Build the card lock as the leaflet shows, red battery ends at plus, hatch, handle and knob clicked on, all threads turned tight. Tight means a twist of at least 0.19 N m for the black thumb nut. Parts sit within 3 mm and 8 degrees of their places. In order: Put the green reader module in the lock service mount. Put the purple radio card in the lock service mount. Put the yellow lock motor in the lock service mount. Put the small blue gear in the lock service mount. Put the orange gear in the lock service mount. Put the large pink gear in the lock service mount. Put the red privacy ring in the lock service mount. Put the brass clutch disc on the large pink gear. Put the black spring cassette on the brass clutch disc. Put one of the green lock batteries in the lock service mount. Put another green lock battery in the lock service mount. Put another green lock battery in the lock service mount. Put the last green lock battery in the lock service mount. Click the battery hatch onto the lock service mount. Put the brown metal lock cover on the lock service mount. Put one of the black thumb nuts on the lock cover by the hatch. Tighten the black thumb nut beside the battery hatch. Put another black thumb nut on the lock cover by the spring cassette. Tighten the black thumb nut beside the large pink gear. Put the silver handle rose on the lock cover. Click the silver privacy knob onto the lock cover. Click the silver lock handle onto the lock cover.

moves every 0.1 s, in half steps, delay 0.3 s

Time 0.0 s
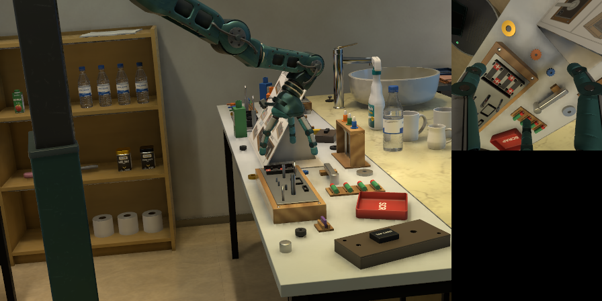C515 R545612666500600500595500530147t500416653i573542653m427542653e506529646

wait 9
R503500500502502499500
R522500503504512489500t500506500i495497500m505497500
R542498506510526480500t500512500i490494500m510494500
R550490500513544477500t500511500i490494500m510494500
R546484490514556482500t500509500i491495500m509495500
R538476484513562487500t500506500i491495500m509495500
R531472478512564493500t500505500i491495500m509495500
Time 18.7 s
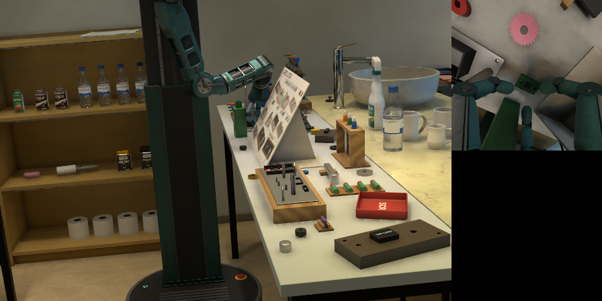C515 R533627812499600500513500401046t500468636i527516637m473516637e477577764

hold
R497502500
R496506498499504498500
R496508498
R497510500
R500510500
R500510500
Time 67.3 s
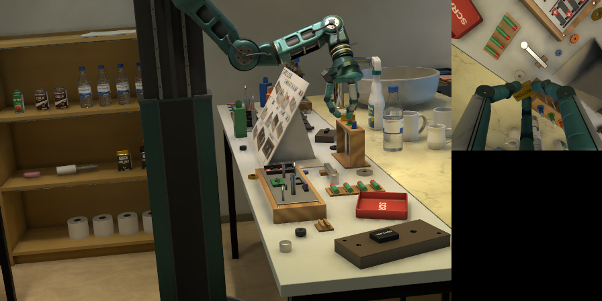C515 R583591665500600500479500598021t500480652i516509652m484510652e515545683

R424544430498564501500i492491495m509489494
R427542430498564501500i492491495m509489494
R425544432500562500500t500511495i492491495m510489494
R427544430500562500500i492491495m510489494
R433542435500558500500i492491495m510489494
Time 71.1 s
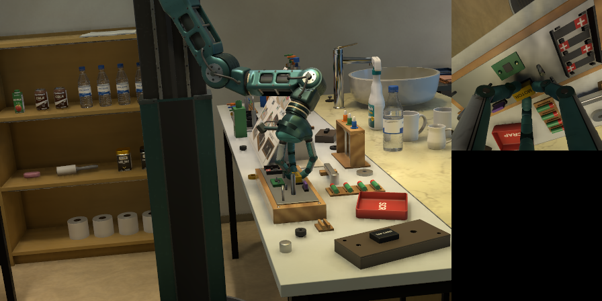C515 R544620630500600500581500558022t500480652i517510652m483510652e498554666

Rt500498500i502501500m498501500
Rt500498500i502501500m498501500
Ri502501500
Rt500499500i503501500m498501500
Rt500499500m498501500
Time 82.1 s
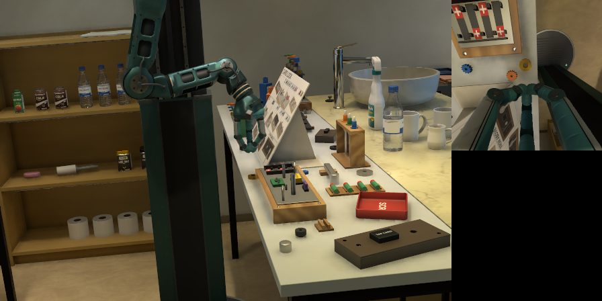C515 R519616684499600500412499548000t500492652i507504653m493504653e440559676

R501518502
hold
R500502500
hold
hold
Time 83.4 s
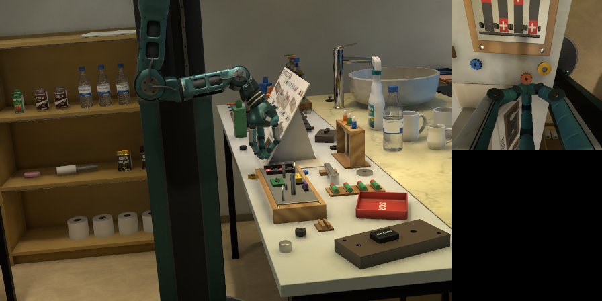C515 R526621685499600500408500539000t500492652i507504653m493504653e446561679

R502540503
R502530503
R501518502
R500512500
R497510500
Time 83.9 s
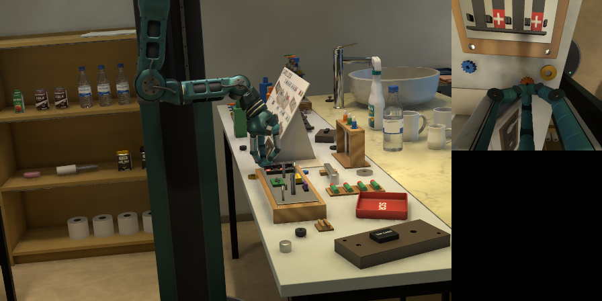C515 R527629685501600500407501538000t500492652i507504653m493504653e446561679

R491506504i496498498
R480506510t500505498i494497497m506496497
R473506513t500509496i490494494m511494494
R471506515t500510496i489494494m512493494
R470506513t500507497i492495496m508495496
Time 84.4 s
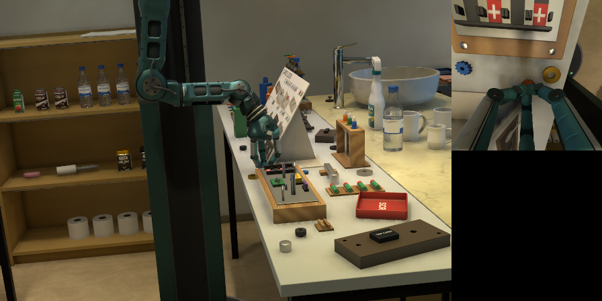C515 R527632686501600500407501538000t500492652i506504652m493504652e447561678

R471504512t500508496i491495495m509495495
R480496507t500509496i490494494m511494494
R491486502t500510495i488493493m512493493
R500476500t500511495i487493493m513493493
R500472500
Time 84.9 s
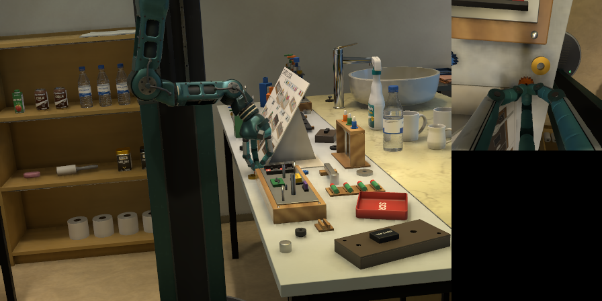C515 R521632689501600500407501538000t500493653i506504652m494504653e443560675

R498472501
R498474501
R500472500
R500472500
R499482498t500505498i495497497m506497497
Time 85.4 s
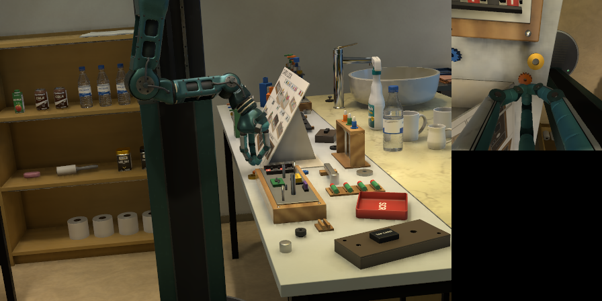C515 R520626690501600500407501538000t500493653i506504653m494504653e441560674

Rt500504498
R500500500m505497497
hold
R503500500
R515492496i495497497
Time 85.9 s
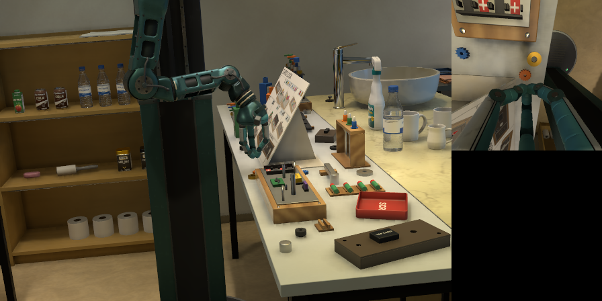C515 R519621689501600500407501538000t500492653i507504653m493504654e440560674

R528486494500500503500
R534484494
R529486495
R519490495t500504497
R512494496
R506496498
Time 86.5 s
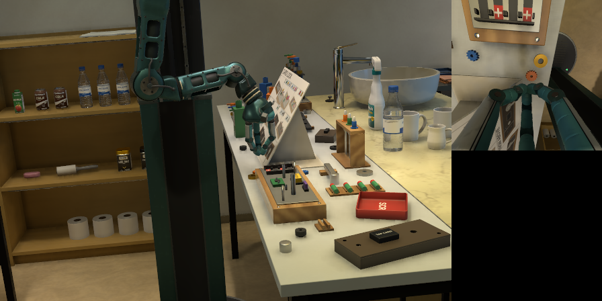C515 R525619688499600500407499538000t500492653i507504653m493504653e444561677

hold
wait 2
Rt500501500i499499499m501499499
Rt500483505i516509505m484509505
Rt500456507i537521507m463521507
Rt500440503i553530503m447531503
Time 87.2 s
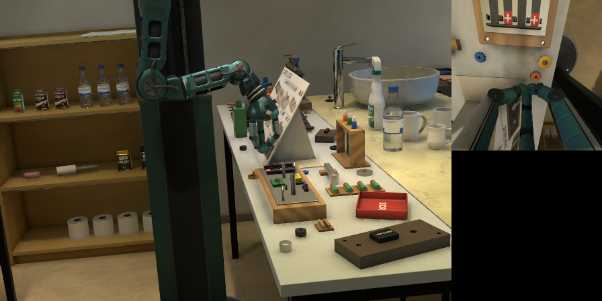C515 R527617688499600500407500538000t500492653i507504653m493504653e447561678

Rt500450497i549528496m450529496
Rt500470494i532518493
Rt500483494i518510493m483510493
hold
Ri504502498
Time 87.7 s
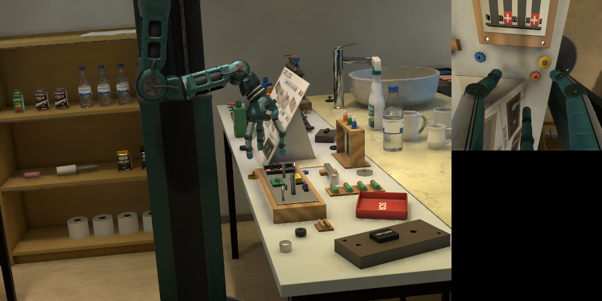C515 R527617688500600500407500538113t500433658i556532659m444532659e447561678

R500490500t500511500i497498500m503498499
R500466500t500517500i491495500m509495500
R502438499502504499500t500513500i490494500m510494500
R502412493502512499500i491495500m510494500
R507414482500526500500t500502500i490494500m509495500
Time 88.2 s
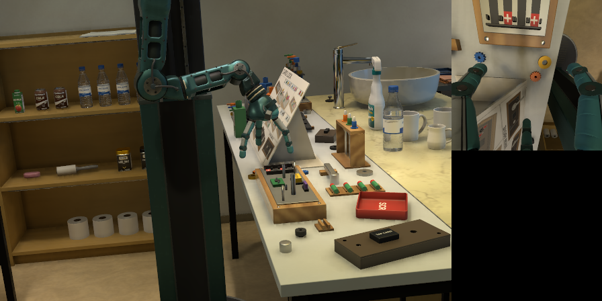C515 R527617688499600500407500538147t500420653i572542652m428541653e447561678

R513438470498546501500t500502500i490494500m510494500
R516468462498560501500t500504500i490494500m510494500
R518488458500566500500t500506500i490494500m510494500
R517498457500568500500t500507500i490494500m510494500
R517500457500568500500t500508500i490494500m510494500
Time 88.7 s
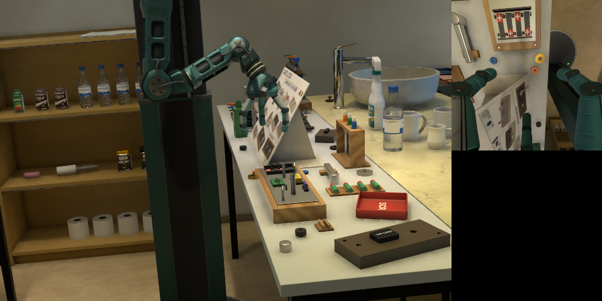C515 R528599684500600500416500554112t500434653i556532653m444532653e452562679

R516500458498566501500t500508500i490494497m510494497
R516500458498566501500t500508499i490494492m510494491
R520500457498566501500t500508499i490494487m510494487
R523500455499566498500t500510497i490494487m510494487
R535498450498564494500t500512492i490494491m510494492
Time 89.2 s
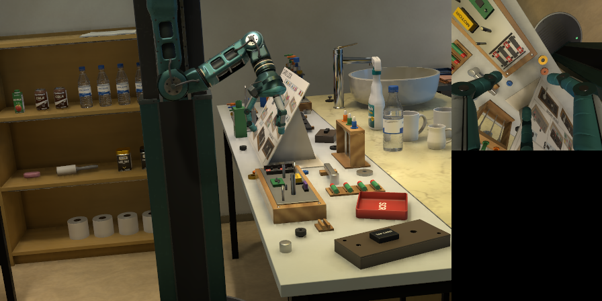C515 R532597674501600501461500592082t500445653i540523652m460523652e464563682

R553496441495562484500t500511489i490495496m509495496
R569494435495560476500t500512487i495497499m505497499
R573496434494560472500t500511492i496497500m505497500
R573498437497558470500t500509496i497498500
R569498442500558467500t500506499
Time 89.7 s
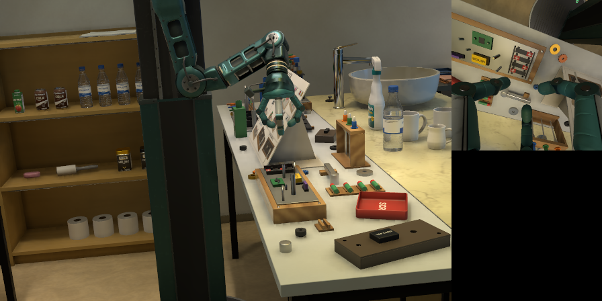C515 R540597661506600498518501598045t500462645i524514637m476514637e478562681

R562498450506556465500t500505500
R557500459510556464500t500504500
R553500467513556465500
R546500475516556465500
R541500481520554467500
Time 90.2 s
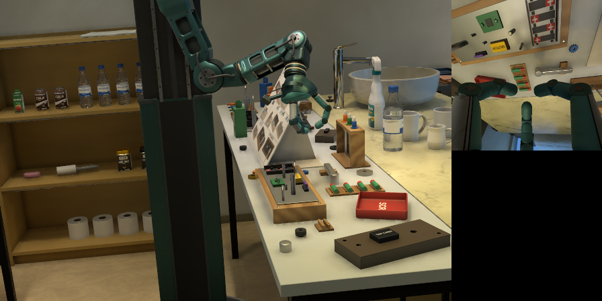C515 R559596645528595489564490576029t500475637i519511636m481511637e491558677

R537500489523554467500
R531500494527554469500
R524500499528554471500
R521498501529554475500
R516498505531554478500
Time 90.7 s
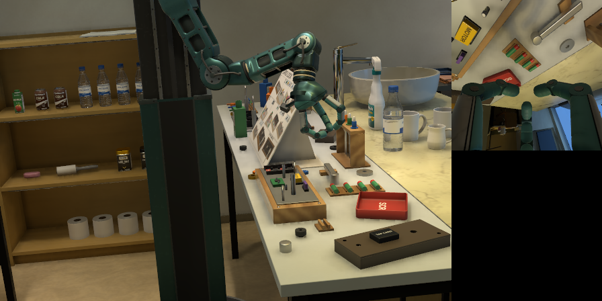C515 R571596638549586483584459535027t500478637i519511636m481511637e496556672

R512498506534554482500
R506500508536554485500
R502500509536554488500
R496500511538556491500
R490500513539554495500
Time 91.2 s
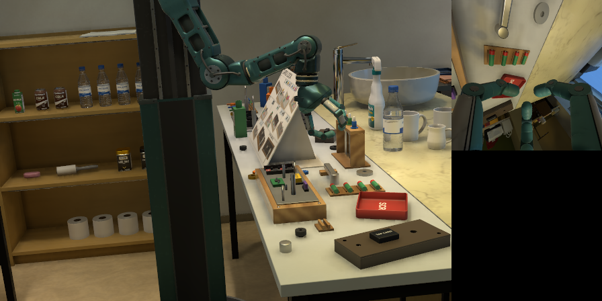C515 R576596639557579479577439481027t500478637i519511636m481511637e497555670

R484500515540554500500
R478500517540554502500
R472500516540554507500
R465500517539552511500
R459500516538552514500
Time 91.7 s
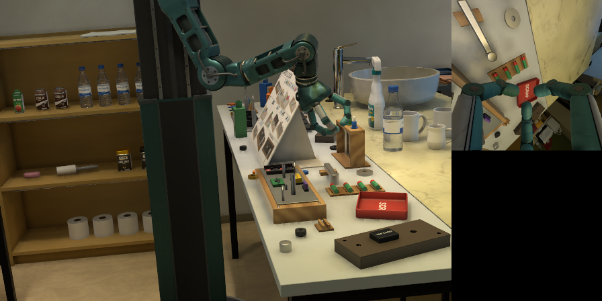C515 R575596642552583478550450430027t500478637i519511636m481511637e495555668

R450504520536552518500
R442512527534552524500
R434528535528546534500
R431544545524538542500
R446560554519530541500
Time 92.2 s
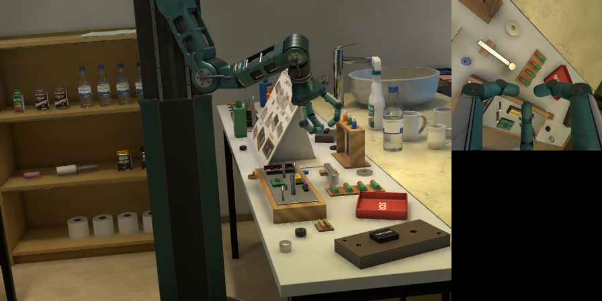C515 R565597647536593487513482402027t500478637i519511636m481511637e491557667

R484572558510526530500
R520580555505526516500
R547584552503528508500
R546578550501524502500
R523564553499514498500
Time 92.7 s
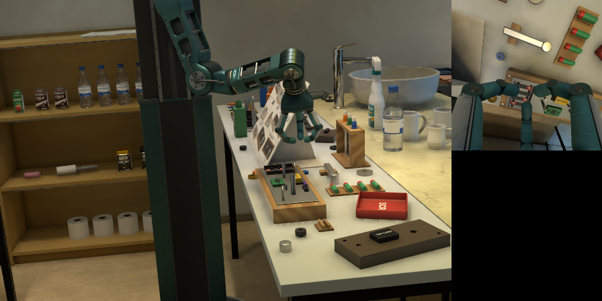C515 R552609659503600499482500402027t500478637i519511636m481511637e487559670

R497544555
R486522551500502497500
R486506541
R491500527
R497498515
